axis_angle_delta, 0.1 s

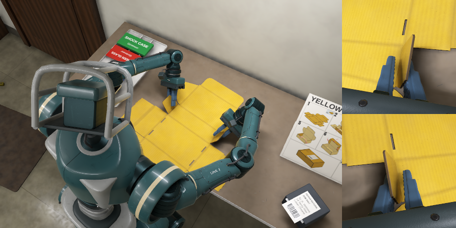R 481 -131 37, -55 37 -75, 0 90 45, 14. L 482 129 36, -56 -38 -74, 0 89 -45, 14. Base. Camera -171 -498 1366, 38 37 -84, 65 -76 -4

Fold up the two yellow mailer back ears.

right position: 0.0 -0.4 -0.4; rotation: -0.99 -0.15 -0.03 1.1; gripper: 0.0
left position: 0.0 0.4 -0.3; rotation: 1.00 -0.02 -0.03 1.2; gripper: 0.0
base: 0.0 0.0 0.0
